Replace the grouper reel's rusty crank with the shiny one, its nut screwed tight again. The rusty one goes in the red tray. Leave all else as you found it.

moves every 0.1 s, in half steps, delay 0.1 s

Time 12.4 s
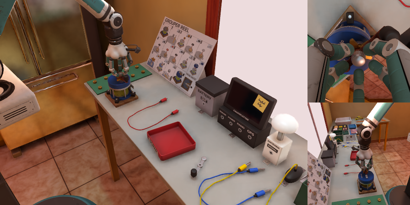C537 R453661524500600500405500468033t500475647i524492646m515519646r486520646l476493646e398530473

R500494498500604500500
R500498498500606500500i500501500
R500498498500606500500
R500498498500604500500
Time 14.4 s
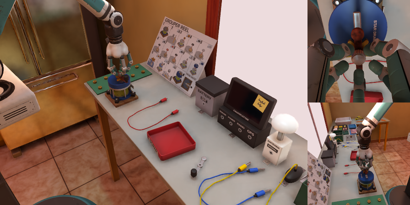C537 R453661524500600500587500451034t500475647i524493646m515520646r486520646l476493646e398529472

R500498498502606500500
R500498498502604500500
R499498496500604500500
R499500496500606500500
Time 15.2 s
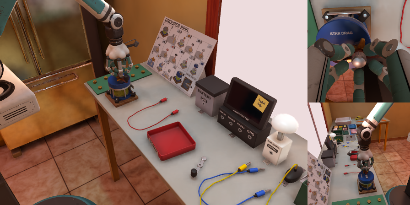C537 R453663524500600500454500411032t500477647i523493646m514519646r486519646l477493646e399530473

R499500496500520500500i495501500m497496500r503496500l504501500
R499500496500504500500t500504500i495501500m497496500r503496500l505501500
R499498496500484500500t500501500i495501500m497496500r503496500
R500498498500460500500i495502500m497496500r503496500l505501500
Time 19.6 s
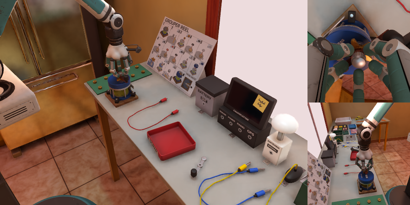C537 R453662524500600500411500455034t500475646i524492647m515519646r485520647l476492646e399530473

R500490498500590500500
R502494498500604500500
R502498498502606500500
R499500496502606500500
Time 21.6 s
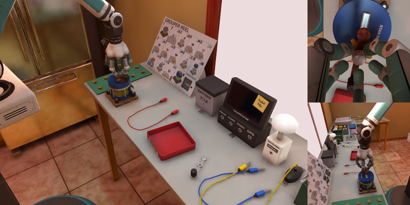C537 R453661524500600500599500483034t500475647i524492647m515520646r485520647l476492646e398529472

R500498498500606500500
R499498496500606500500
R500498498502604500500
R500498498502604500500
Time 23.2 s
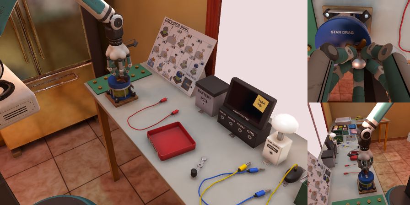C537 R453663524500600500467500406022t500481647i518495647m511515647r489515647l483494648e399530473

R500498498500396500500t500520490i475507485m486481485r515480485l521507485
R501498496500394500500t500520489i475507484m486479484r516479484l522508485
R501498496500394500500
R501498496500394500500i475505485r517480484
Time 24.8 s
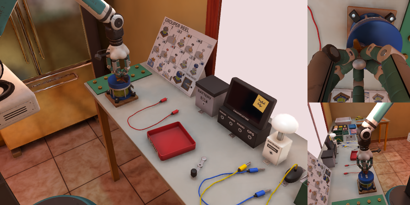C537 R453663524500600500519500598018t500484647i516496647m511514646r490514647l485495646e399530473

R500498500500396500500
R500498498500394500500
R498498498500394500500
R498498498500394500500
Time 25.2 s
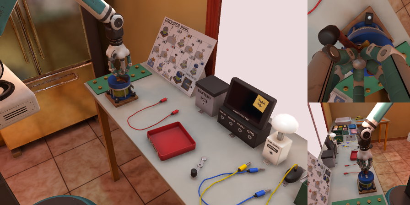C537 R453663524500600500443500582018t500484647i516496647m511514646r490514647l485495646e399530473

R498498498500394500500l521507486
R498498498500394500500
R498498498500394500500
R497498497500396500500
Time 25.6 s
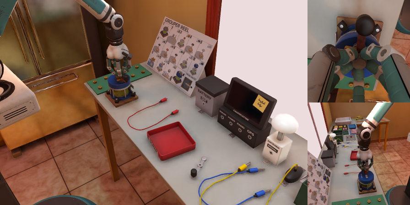C537 R453663524500600500401500516018t500484647i516495647m511514646r490514647l485495646e399530473

R497498497500400500500t500514493i480504489m489485489r514486489l516505490
R499498496500422500500t500505498i493501497m496495497r505495497l506502497
R499498496500450500500t500499500i501500500m500501500r500501500l499500500
R499498496502476500500
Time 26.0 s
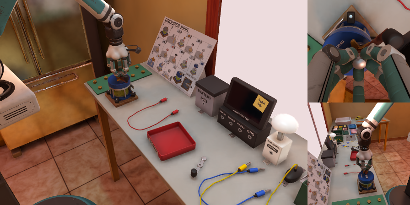C537 R453663524500600499412500453019t500483648i517495647m511515647r489514647l484495646e399530473

Rm501500499r500501499
Rt500500499i500499499m501500499l500500499
Rt500498499i502499499m502502499r499502499l498500499
Rt500493499i506497499m504505500r497505500l493498499
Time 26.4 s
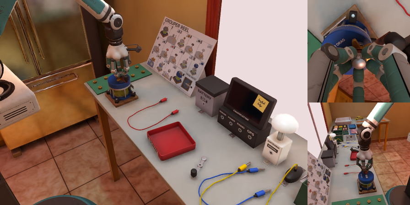C537 R453663524500600500415500447023t500481647i519495647m512516646r488516647l482494646e399530473

R500494498500512500500t500492499i506497500r496506500l492498500
R500488498500528500500t500495500i504498500m502503501r498503500l495498501
R500488498500556500500t500499500i501499500l499500501
R500490498500586502500m499500500
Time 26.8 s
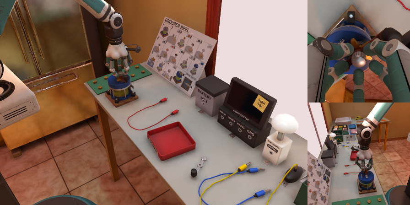C537 R453662524500600500408500461035t500474647i524492647m515520646r485520647l476492646e399530473

R502492498500600500500t500501500
R502496498500604500500
R500498498500606500500
R499498496500606500500
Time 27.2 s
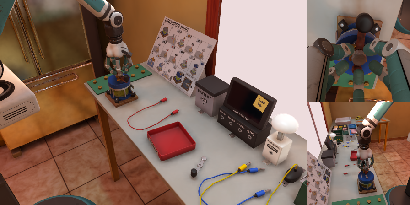C537 R453661524500600500406500535034t500475647i524492646m514520646r485520647l477493647e398529472

R499498496502604500500
R500498498502606500500
R500498498500606500500
R500498498500604500500
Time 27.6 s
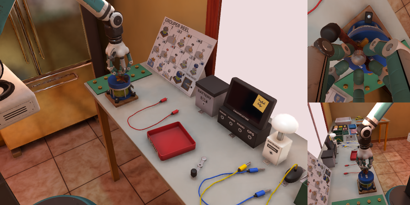C537 R453661524500600500460500592034t500475647i524492646m514520646r485520647l477493647e398529472

R500498498500604500500
R499498496500606500500
R499500496502606500500
R500500498502606500500
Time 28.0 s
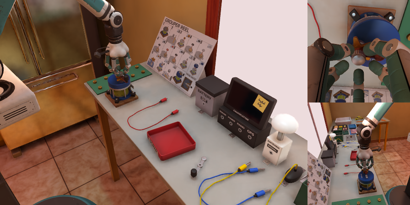C537 R453661524500600499537500593034t500475647i524492646m514520646r485520647l477493647e398529472

R502498498500606502500
R502498498500604502500
R499498496502604500500
R497498497500606500500
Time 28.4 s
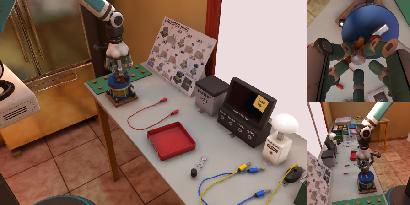C537 R453661524500600500588500547034t500475647i524492646m514520646r485520647l477493647e398529473

R500498498500606500500
R502498498500606500500
R499498496502606500500
R499498496502606500500
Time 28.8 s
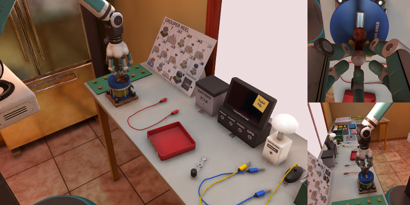C537 R453661524500600500592500460034t500475647i524492646m514520646r485520647l477493647e398529473

R500498498500604500500
R500498498500604500500
R500498498500606500500
R499498496500606500500
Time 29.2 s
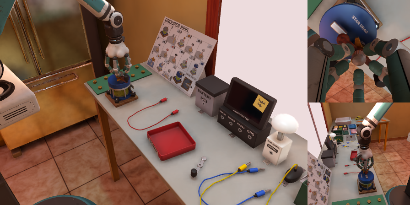C537 R453661524500600500535500406034t500475647i524492646m514520646r485520647l477493647e398529472

R500502498500604500500
R500510498502604500500t500501500
R500510498502584500500t500504500i497501500m498497500r502497500l504501500
R499506496500554500500t500505500i496502500m498496500r503496500l505501500
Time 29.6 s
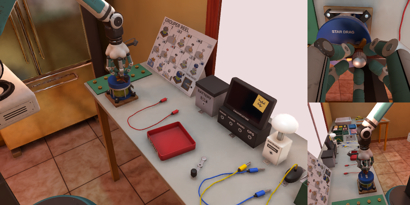C537 R453662524500600500460500409033t500476647i524492646m514520646r485520647l477493647e399530473

R499502496500528500500t500505500i496502500m498496500r503496500
R499500496500512500500t500505500i495502500m497496500r503496500l505502500
R499498496500494500500t500505500i495501500m497496500r503496500l505502500
R500498498500474500500t500501500i495501500m497496500r503496500l505502500
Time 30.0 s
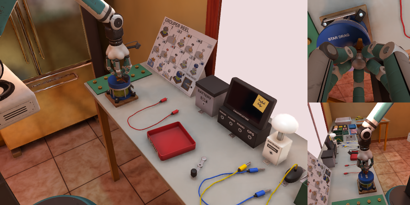C537 R453663524500600500443500418023t500481647i519494647m512516647r489516647l482494647e399530473

R500498498500444500500i497501500m500500499r501500500l500500499
R499498496500416500500t500507496i492502495m495493495r505493495l508503495
R500498498500400500500t500514493i484505490m490486490r510486490l516506490
R500498498500396500500t500519489i477507484m486480485r515480484l524508484
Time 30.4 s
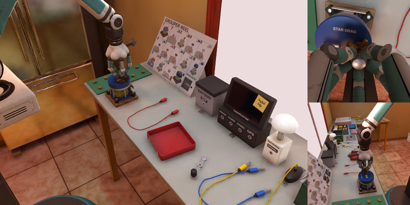C537 R453663524500600500489500401020t500482647i517495647m511515646r489514647l483495646e399530473

R500498498500396500500l523507485
R499498496500396500500i478506486m486481486
R501498496500396500500t500516491l522507486
R502498498500396500500
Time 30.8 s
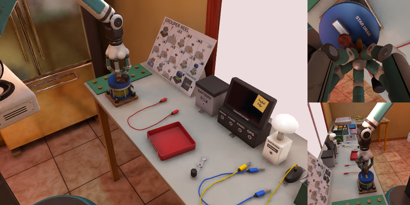C537 R453663524500600500563500422018t500484646i517496646m511514646r490513646l485495646e399530473

R500498498500396500500
R500496498500396500500
R502496498500396500500
R502498498500396500500
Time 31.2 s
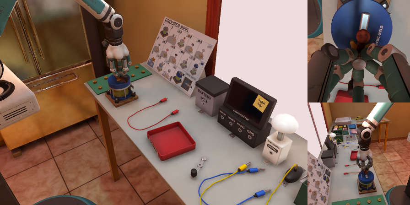C537 R453663524500600500598500480018t500484646i516496646m510514646r489513646l485495646e399530473

R500498498500396500500
R500498498500396500500
R500498498500396500500t500517490i478505486r516483486l521508486
R500496498500396500500
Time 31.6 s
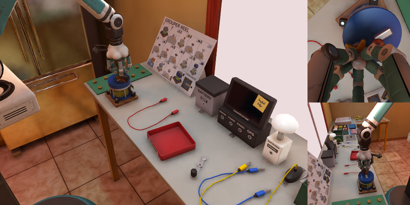C537 R453663524500600500577500563018t500484646i516496646m510514646r489513646l485495646e399530473

R500496498500396500500
R500498498500396500500
R500498498500396500500
R500496498500396500500
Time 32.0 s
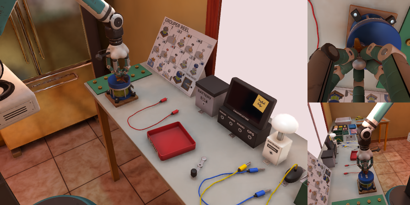C537 R453663524500600500510500600018t500484646i516495646m511514646r490514646l485495646e399530473

R500496498500396500500
R500496498500396500500
R500496498500396500500
R500496498500396500500
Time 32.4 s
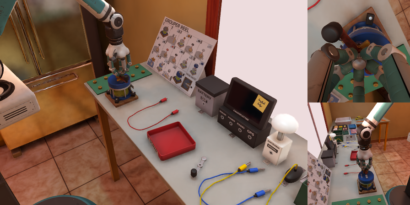C537 R453662524500600500436500577018t500484646i516495646m511514646r490514646l485495646e399530473

R499498496500394500500
R499498496500396500500m485483486l522506486
R500496498500416500500
R500496498500444500500
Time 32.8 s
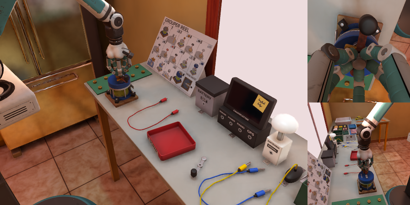C537 R453662524500600499401500511018t500484646i516495646m511514646r490514646l485495646e399530473

R499498496502470500500
R499498496
hold
hold
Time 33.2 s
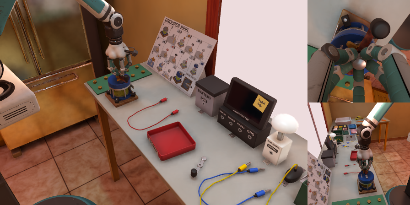C537 R453662524500600500400500491018t500484646i516495646m510514646r490514646l485495646e399530473

R500490498
R502478498
R506464499
R518460498500502500500
R545476499500506500500
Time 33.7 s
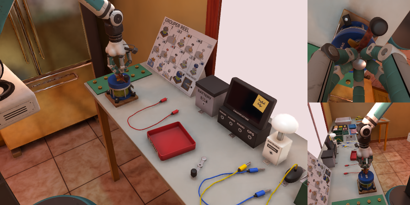C537 R454658524500600500400500491018t500484646i516495646m510514646r490514646l485495646e397528471

R572496501500508500500
R589520504500510500500
R593536505500512500500i477505485m485482486r515482485
R584554502500512500500
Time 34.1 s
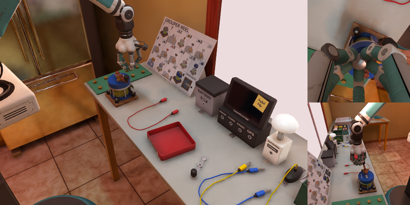C537 R468657525500600500400500497018t500484646i516495646m510514646r490514646l485495646e404533473

R572570501500512500500
R553586501500512498500
R537594500502512498500
R525600501502512498500
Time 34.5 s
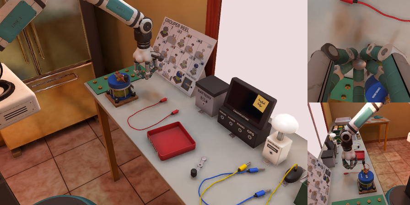C537 R484672526499600499400499506018t500484646i516495646m510514646r490513646l485495646e417549478

R514600499502510498500
R506588499
R502568498
R498544498r516483485l521507487
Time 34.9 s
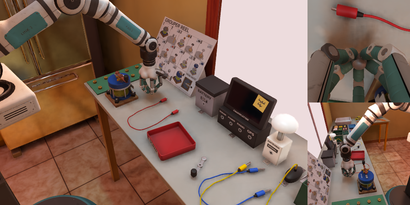C537 R488693526500600500401500513018t500484646i516495646m510514646r490513646l485495646e425564481

R498524498t500513493i482503490m488486490r513487490l516506491
R500510498t500504498i494501497m496495497r504495497l506502497
R500504498t500499500i501500500m500501500r499500500l500499500
Rl500499500
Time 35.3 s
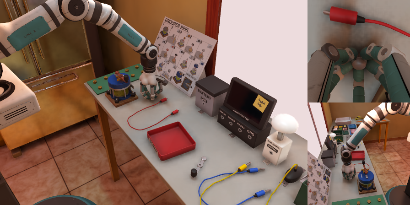C537 R488700526500600500401500513019t500483646i517495646m511514646r490514646l484495646e426569482

R498502498t500499500m500500499r499500500l499500500
Rt500499500i500500499m500500499r500501500
Rt500497500i502499500m501502500r498502500l497499500
Rt500492500i507497500m504506500r496506500l492497500
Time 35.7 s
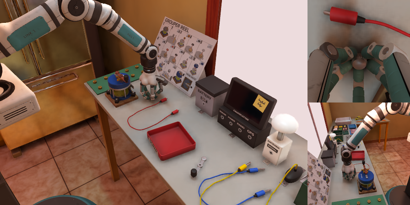C537 R488700526500600500401500513022t500482647i518495646m512516646r489515646l483494647e426569482

Rt500489500i509496500m505507500r494508500l490497500
Rt500490500i509496500m505508500r494509500l490497500
R500498498t500492500i507497500m504506501r495507500l492498500
R500496498i505498501m503505501r497505501l494498500
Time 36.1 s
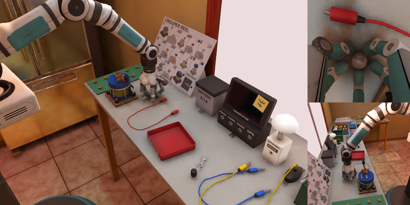C537 R488700527500600500401500513037t500473646i525492646m516521646r484521646l475492646e426569483

R498490498t500499500i501500500m501501500r499501500l499500500
R498482498t500508497i490503496m494492496r507491496l511503496
R498464498500502500500t500515494i481506491m488483491r512483491l520507491
R497440497500504500500t500516493i478507489m487481489r514481489l522507489
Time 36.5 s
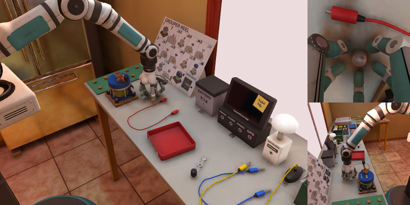C537 R488699527500600500401500513045t500469646i529491646m518525646r482525646l471491646e426568482

R497418497500510500500t500495503i506498504m504505504r496505504l494498504
R492404493500516500500t500491505i510497506m506508506r494508506l490497506
R488398490500522502500t500498502i503500503m501502503r499502503l497500503
R481398488500526502500t500498502i506499503m503505503r496505503l494498503
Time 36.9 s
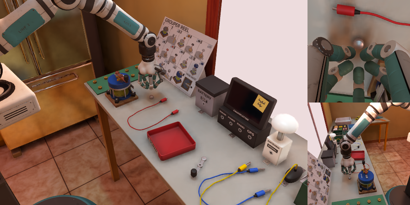C537 R487683526501600500402501520028t500476645i520493644m512517644r488516644l481494644e421556479

R470404484498528500500r497504502
R459408478498530500500
R447420471500530502500
R432434461500528502500
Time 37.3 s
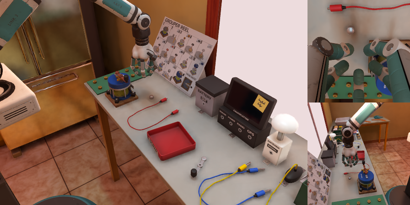C537 R481661523501600500409501541035t500474646i524493646m515520646r485520646l476492646e412540474

R428456458500528500500
R430476462500528500500
R444492469498524502500
R465498479498516502500
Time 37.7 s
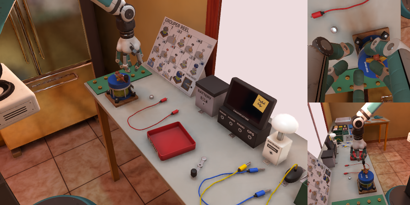C537 R466651515501600500420501559036t500474647i525492646m515521647r485521646l475492646e400527466

R481500488500508502500
hold
R499498496500500500500
hold
